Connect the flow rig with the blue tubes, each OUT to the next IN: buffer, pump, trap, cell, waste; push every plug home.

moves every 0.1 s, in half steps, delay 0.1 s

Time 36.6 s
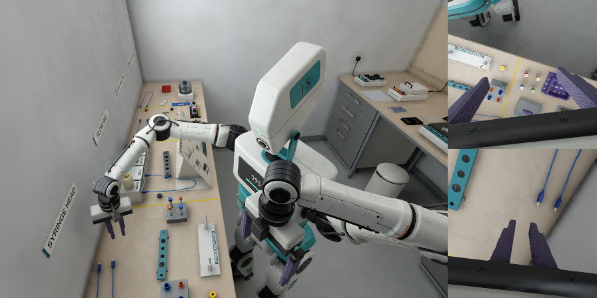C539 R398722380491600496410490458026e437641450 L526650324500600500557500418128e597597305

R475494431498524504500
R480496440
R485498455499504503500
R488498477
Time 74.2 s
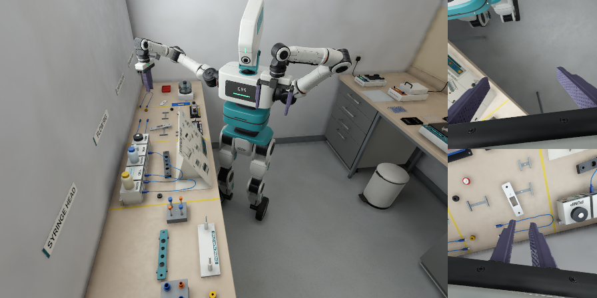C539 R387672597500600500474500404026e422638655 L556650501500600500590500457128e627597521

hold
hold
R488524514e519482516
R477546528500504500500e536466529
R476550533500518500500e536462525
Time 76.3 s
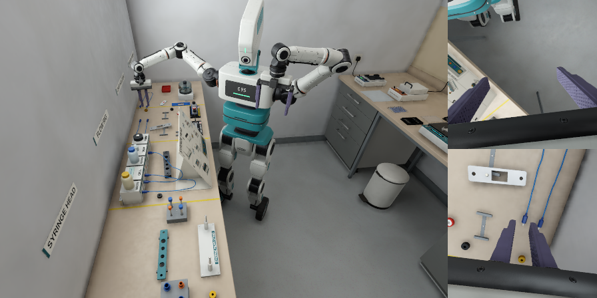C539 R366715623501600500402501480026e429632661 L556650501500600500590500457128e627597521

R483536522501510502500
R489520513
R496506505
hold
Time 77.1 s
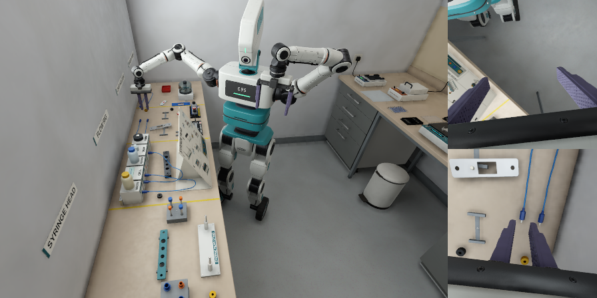C539 R363725627500600500401500488026e427634660 L556650501500600500590500457128e627596521

R499580498498502501500
R500580500
R500572500
R500554500
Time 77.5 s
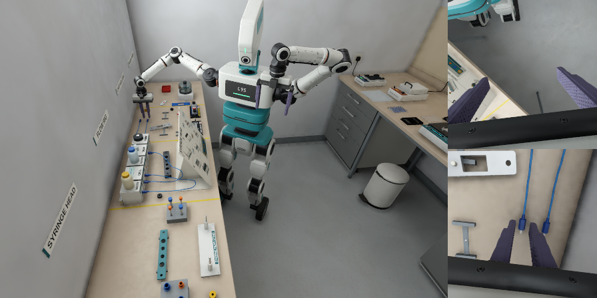C539 R363742627500600500401500489026e423639657 L556650501500600500590500457128e627597521

R500536500
R500516500
hold
R500500500500500500474
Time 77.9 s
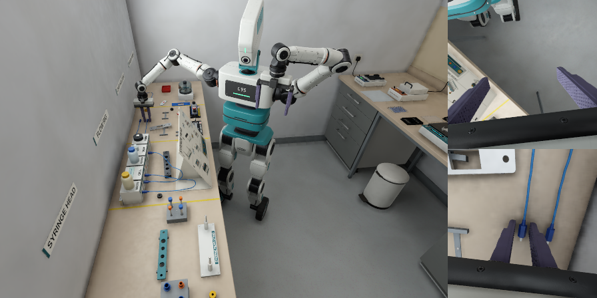C539 R363749627500600500401500489026e421642655 L556650501500600500590500457128e627597521

hold
hold
hold
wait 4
R498472501
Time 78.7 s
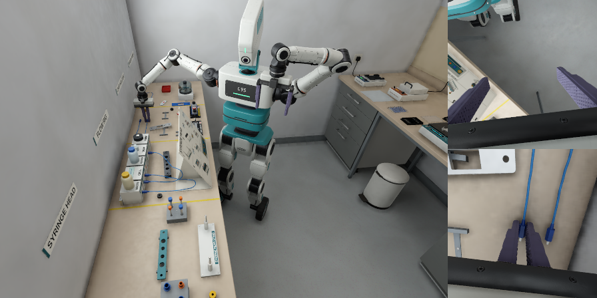C539 R363749627500600500401500489013e421642655 L556650501500600500590500457128e627596521

R500442500
R505416497e525478522
R512404486e528476523
R527414463
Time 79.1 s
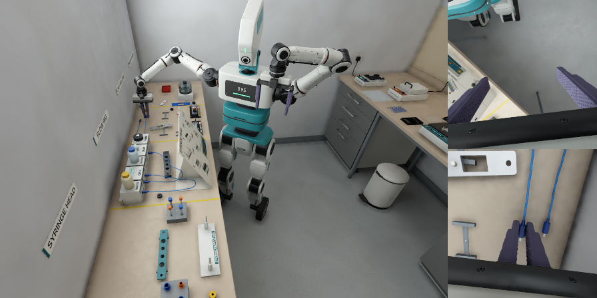C539 R364738626499600500401499489013e424638658 L556650501500600500590500457128e627597521

R539436441502498499500
R542464435502484499500
R536486441499470498500
R535498446499464498500
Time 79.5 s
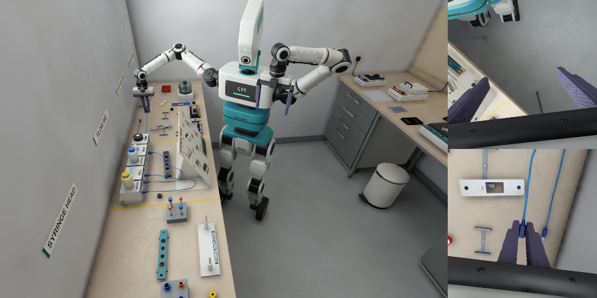C539 R370724617499600501401499486013e428634660 L556650501500600500590500457128e627597521

R535502446499462498500
R536502443499462498500
R536500443499462498500
R535500446500464500500
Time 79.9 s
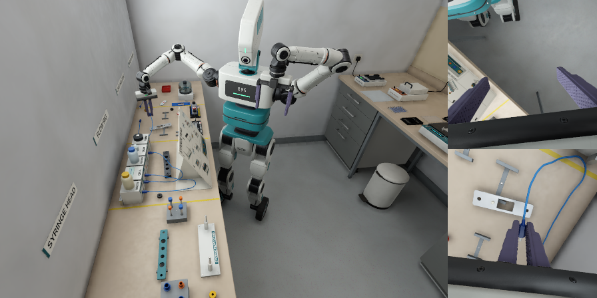C539 R379723603500600500410500456013e426635658 L556650501500600500590500457128e627597521

R535500446498464501500
R533500447497462499500
R534500444499462498500
R531500444500464500500
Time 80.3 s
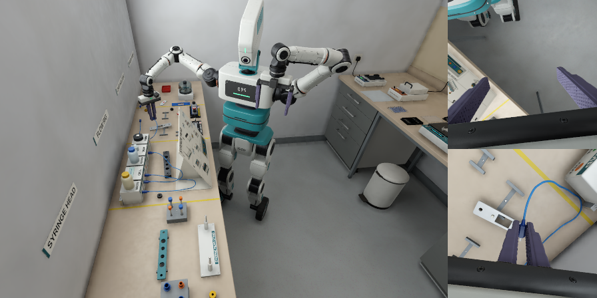C539 R386723591500600499426499433013e422637655 L556650501500600500590500457128e627597521

R530500442500464500500
R529500443500462500500
R526500442500462500500
R519500439500462500500
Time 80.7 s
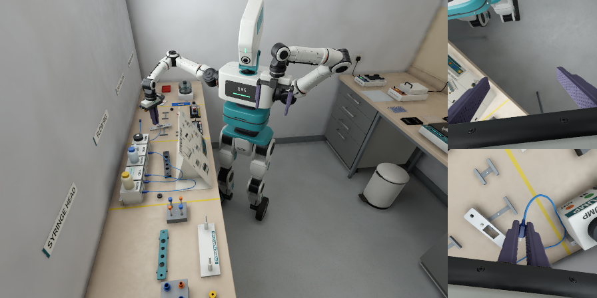C539 R393723579500600500448500414013e417643649 L556650501500600500590500457128e627597521

R516502437500462500500
R511502437500464500500
R508500437500464500500
R503500435498462501500
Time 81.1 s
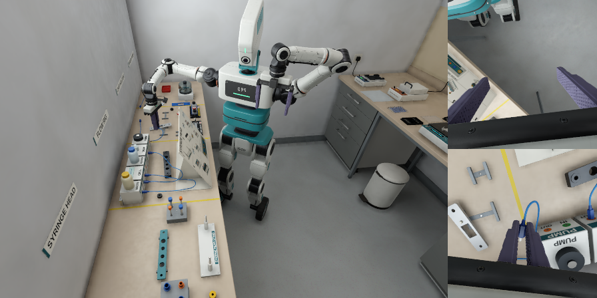C539 R397723565500600500475500403013e410653639 L556650501500600500590500457128e627597521

R500502434498462501500
R499510437500464500500
R499522440500466500500e490534441
R498550447498476501500e494526452
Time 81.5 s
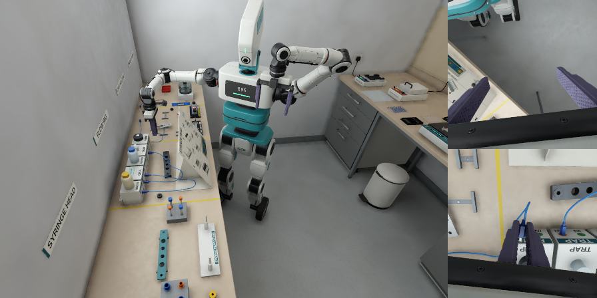C539 R397724551500600500504500400013e406664625 L556650501500600500590500457128e627597521

R497570457498490501500
R498568478
R499550494
R500526500
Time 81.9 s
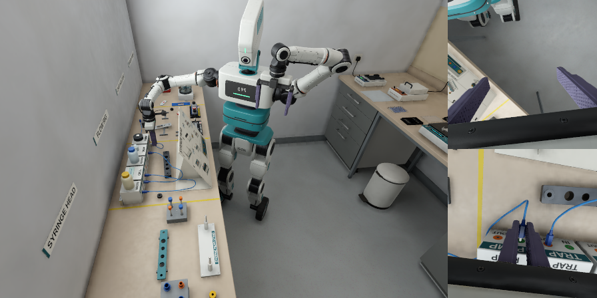C539 R397737542500600500515500401013e406670617 L556650501500600500590500457128e627597521

hold
hold
hold
hold
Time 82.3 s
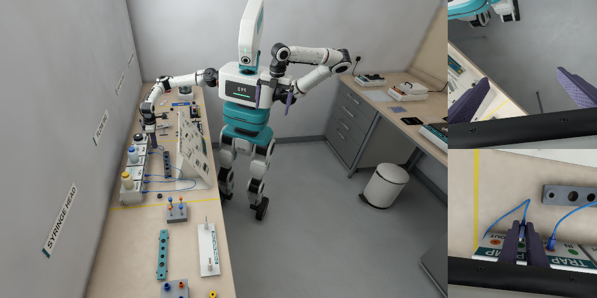C539 R397740542500600499514499401013e406671617 L556650501500600500590500457128e627597521

hold
hold
hold
hold
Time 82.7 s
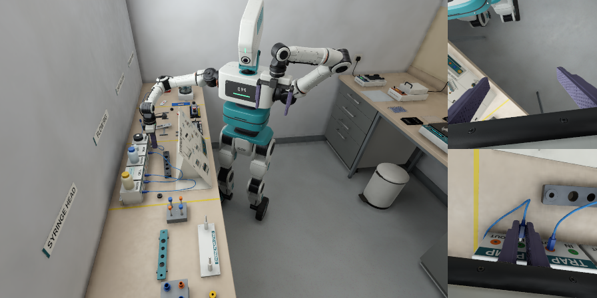C539 R397740542500600500514500401013e406671617 L556650501500600500590500457128e627597521

hold
R495500499501500495500
R491502496504500491500
R493502497502500492500
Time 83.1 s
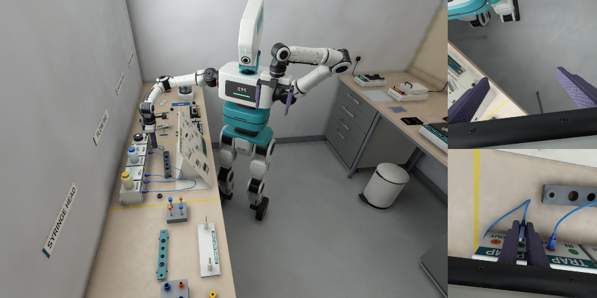C539 R397740542502600500514500401013e406671616 L556650501500600500590500457128e627597521

R496500498
R493500500
R490500499
R489500497
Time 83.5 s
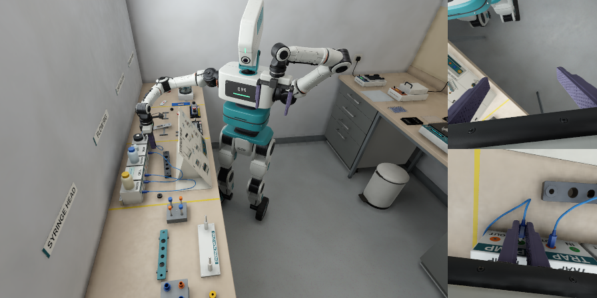C539 R395740541505600501514500401013e406672615 L556650501500600500590500457128e627597521

R488502500501500502500
R486502499
R485502498500500504500
R485502498499500505500
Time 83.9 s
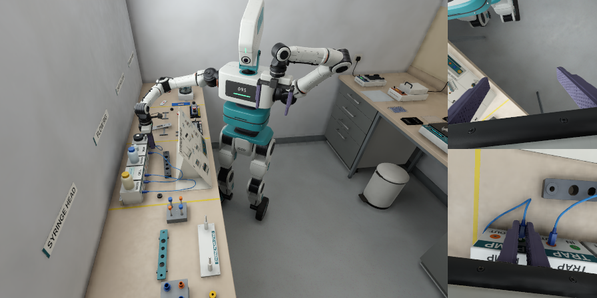C539 R394740541506600501515500401013e406672614 L557650501500600500590500457128e627597521

hold
hold
hold
hold
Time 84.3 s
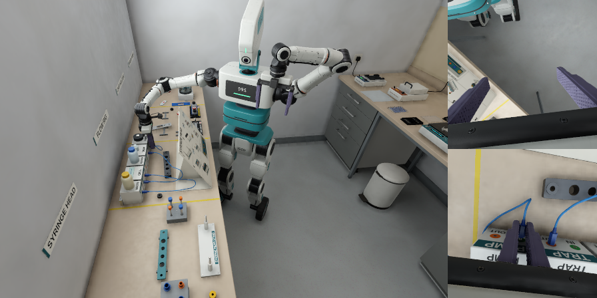C539 R394740541505600501515501401013e406672614 L557650501500600500590500457128e627597521

hold
R477502497
R472502496498502508500
R466504495
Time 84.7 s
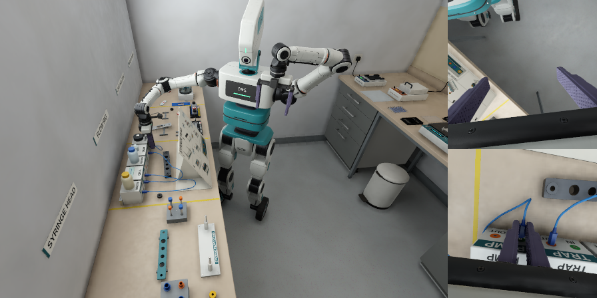C539 R394740541506600502515501401013e406672613 L557650501500600500590500457128e627597521

R464504494497500511500
R462504495
R459504494496502512500
R462504495
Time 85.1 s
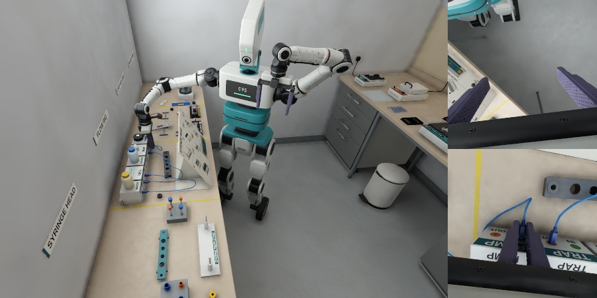C539 R393740541504600502516501401013e406672613 L557650501500600500590500457128e627597521

R464504494
hold
hold
hold
R465502496
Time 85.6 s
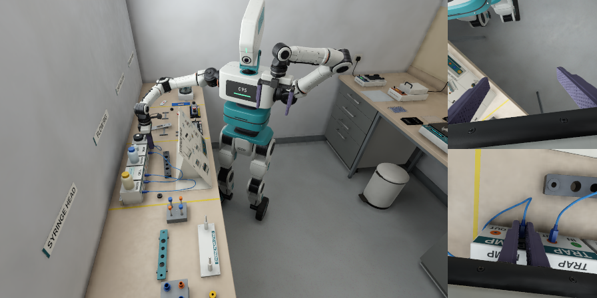C539 R392740541504600502515501401013e406672613 L557650501500600500590500457128e627597521

R475502497497502507500
R485502498498502504500
R495500499498502501500
R503500501499500498500
R505500501
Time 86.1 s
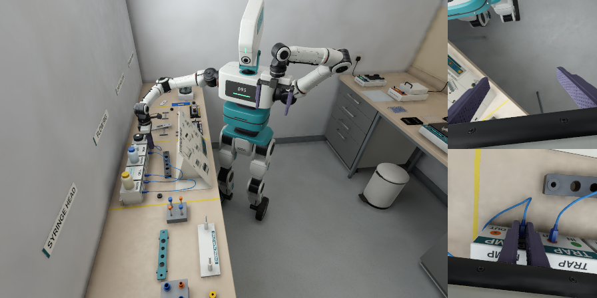C539 R392740541504600501515501401013e406672614 L557650501500600500590500457128e627597521

hold
hold
R505500501502500499513
hold
hold
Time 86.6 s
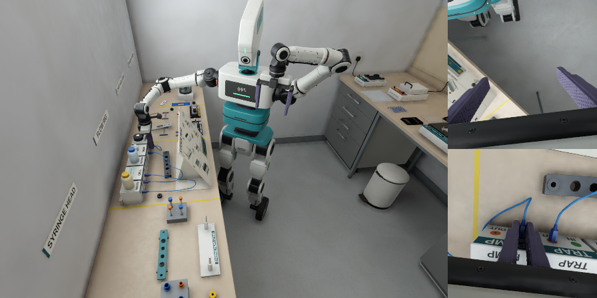C539 R392740541504600501515500401013e406672614 L556650501500600500590500457128e627597521

hold
hold
hold
R500496500
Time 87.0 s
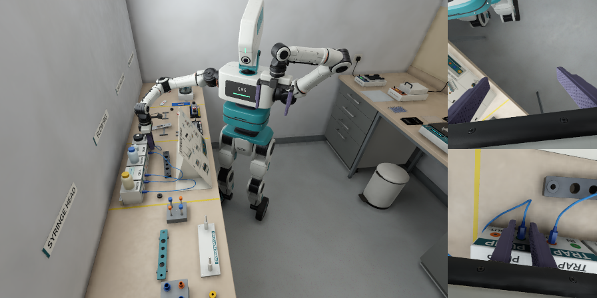C539 R393740541504600501515501401026e406672614 L556650501500600500590500457128e627597521

R502474499
R504450502500502500500
R504442521500508500500
R505444544497514499500
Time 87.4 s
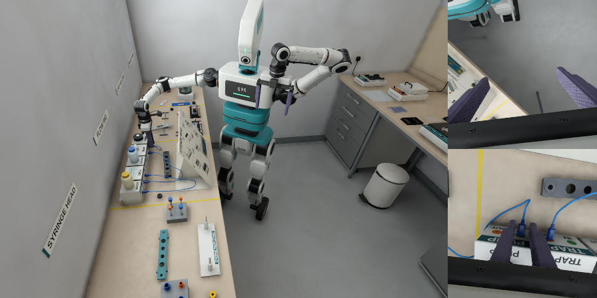C539 R394734541505600501514501401026e405670614 L556650501500600500590500457128e627597521

R506464564496522500500
R505486579496530500500
R504496584498534501500
R500498584498536501500
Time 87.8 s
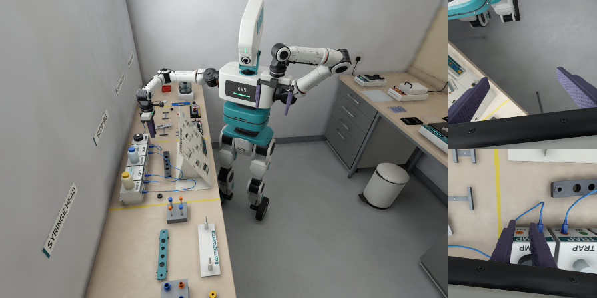C539 R395726554504600498498498400026e407661630 L556650501500600500590500457128e627597521

R490498583497536499500
R478496583496536500500
R469496580497534502500e541446557
R460494576499534503500
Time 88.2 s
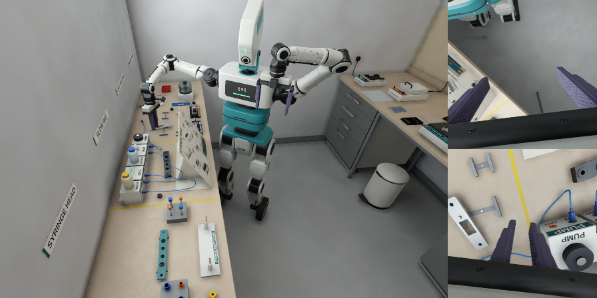C539 R392726573501600495471495405026e415645647 L556650501500600500590500457128e627597521

R452494571499534503500
R446494570499534503500
R444492569498536504500
R444492566498536504500
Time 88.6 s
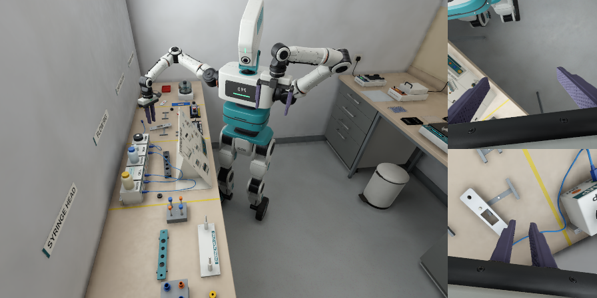C539 R382724589498600493447493416026e422637655 L556650501500600500590500457128e627597521

R444492566498534504500
R443494567499534503500
R443492567500534504500
R445492568500534504500
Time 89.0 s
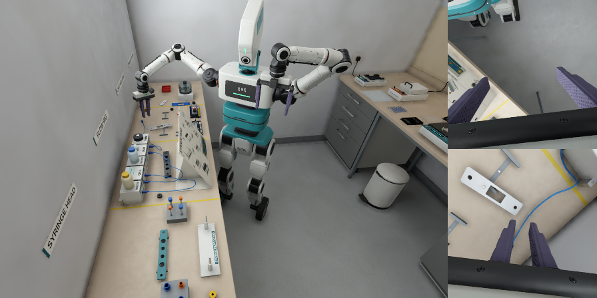C539 R370723604493599492426490433026e426634658 L556650501500600500590500457128e627597521

R445494568499528503500
R448494564499520503500
R458494551501512502500
R471496536
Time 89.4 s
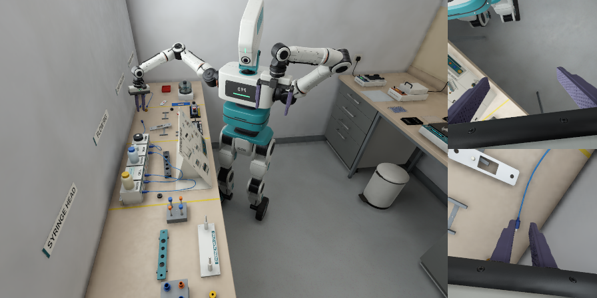C539 R358721619490599494414488450026e427633659 L556650501500600500590500457128e627597521

R485498518501500502500
hold
hold
hold
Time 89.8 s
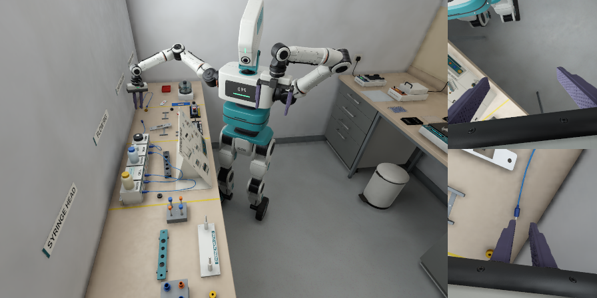C539 R354720624489599494413488452026e427634659 L556650501500600500590500457128e627597521

R501526497
R502554496500502500500
R502574496
R503582498500502500500
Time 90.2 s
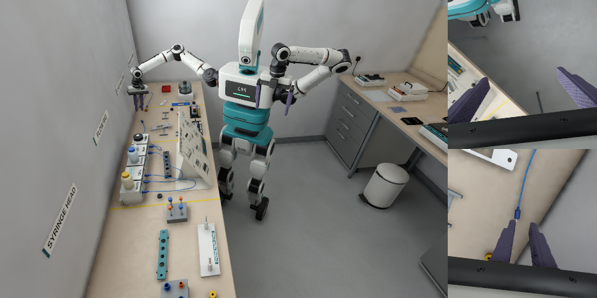C539 R354726623489599494413488452026e426636658 L556650501500600500590500457128e627597521

R503582498500502500500
R502574499500502500500
R500556500
R501536502
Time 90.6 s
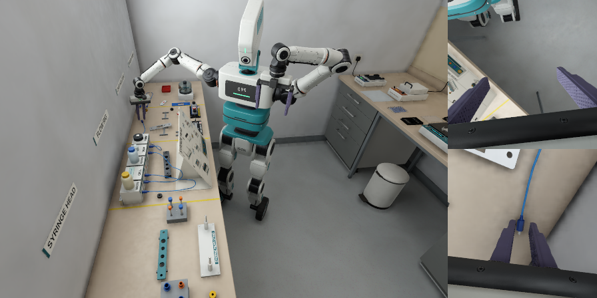C539 R354742623489599494412488453026e421641655 L556650501500600500590500457128e627597521

R501518502
hold
R500504500500500500474
hold
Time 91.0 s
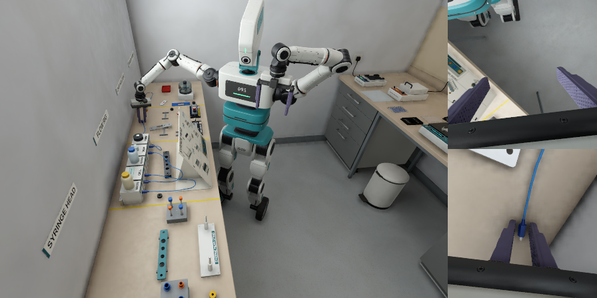C539 R355748623489599494412488454026e420642654 L557650501500600500590500457128e627597521

hold
hold
hold
hold
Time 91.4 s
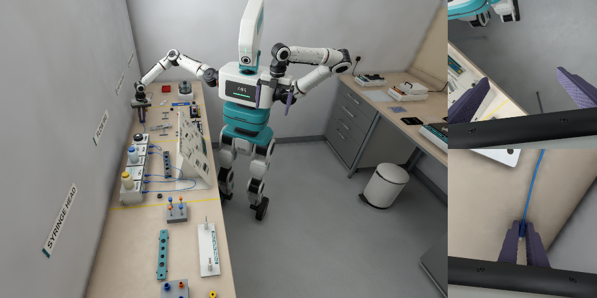C539 R355748623489599494412488454013e420642654 L556650501500600500590500457128e627597521

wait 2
R497476499
R497446499
R497418499
R502402496500498500500e526478524
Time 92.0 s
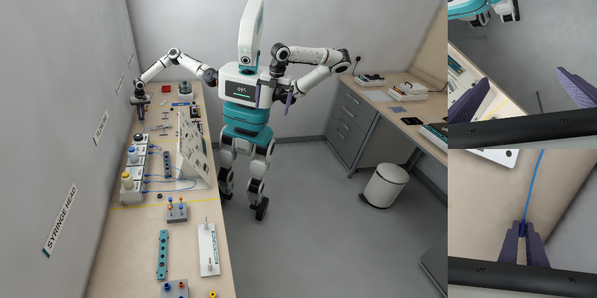C539 R354741623489599494412488454013e421640655 L556650501500600500590500457128e627597521

R516402481502490499500
R530414461501482497500
R548444440501476497500
R563472427501472497500
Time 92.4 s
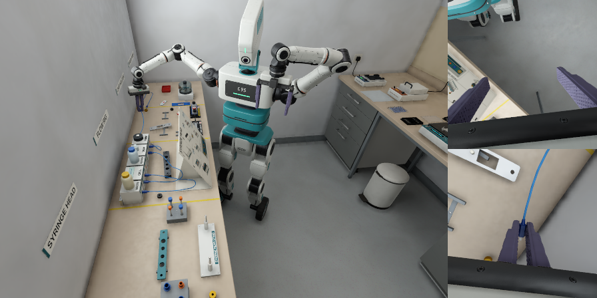C539 R359721617490599494417488445013e427635659 L556650501500600500590500457128e627597521

R570492418502472496500
R570502418502472496500
R570506418501472497500
R571506417501472497500
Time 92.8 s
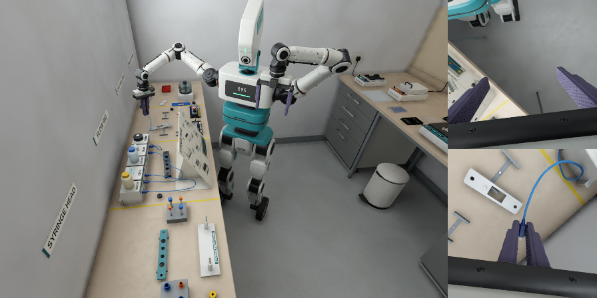C539 R374719599493600494431491429013e427633659 L556650501500600500590500457128e627597521

R571506417502472496500
R568504415502470496500
R561504412501470497500
R554506409501472497500
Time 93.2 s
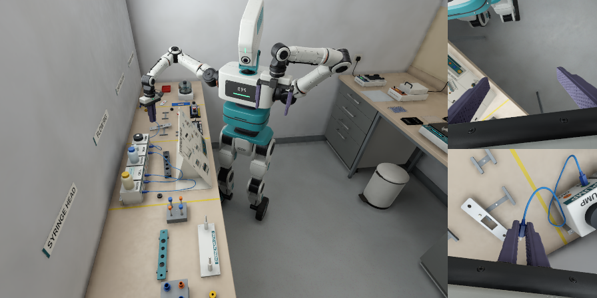C539 R389720581496600495448494415013e421637653 L556650501500600500590500457128e627597521

R542506404501472497500
R532504399502472499500
R521504396502472499500
R513504394502472499500
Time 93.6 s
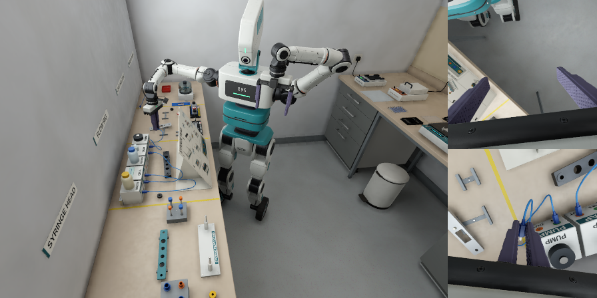C539 R398721562498600496465495406013e410652639 L556650501500600500590500457128e627597521

R510504393502472499500e479576380
R509504392503472501500e489554378
R509504392501472502500
R507506393501472502500
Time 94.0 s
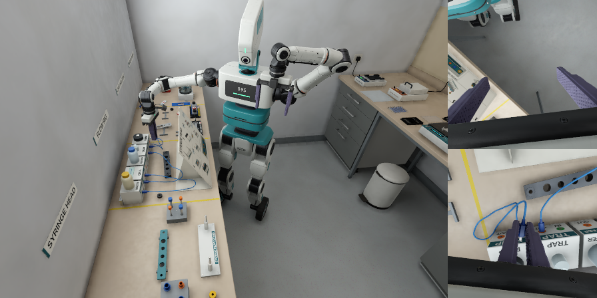C539 R400722539500600498486498401013e405670613 L556650501500600500590500457128e627597521

R507506393501472502500
R508508394501472502500
R508516397501478502500
R506530403500484500500
